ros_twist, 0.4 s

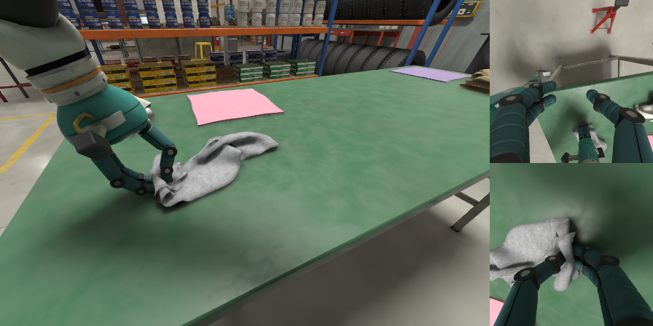R 444 78 841, 6 -24 -97, -26 93 -25, 3, tips 0 -15 146, 12 5 147, -12 6 148. L 379 341 1001, 0 0 -100, 100 -3 0, 45, tips 0 32 145, 12 -30 146, -12 -31 146. Base. Head -11 37. Camera 193 -17 1046, 78 -16 -60, -20 -98 0

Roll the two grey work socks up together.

right_twist: {linear: {x: 0.002, y: -0.008, z: 0.022}, angular: {x: 0.39, y: 0.10, z: 0.00}}
right_gripper: {position: 0.000}
right_thumb: {thumb_x: 0.000, thumb_y: 0.000, thumb_z: 0.000}
right_index: {index_x: 0.000, index_y: 0.000, index_z: 0.000}
right_middle: {middle_x: 0.000, middle_y: 0.000, middle_z: 0.000}
left_twist: {linear: {x: 0.000, y: 0.000, z: 0.000}, angular: {x: 0.00, y: 0.00, z: 0.00}}
left_gripper: {position: 0.045}
left_thumb: {thumb_x: 0.000, thumb_y: 0.000, thumb_z: 0.000}
left_index: {index_x: 0.000, index_y: 0.000, index_z: 0.000}
left_middle: {middle_x: 0.000, middle_y: 0.000, middle_z: 0.000}
cmd_vel: {linear: {x: 0.000, y: 0.000}, angular: {z: 0.000}}
head: {pan: 0.00, tilt: 0.00}
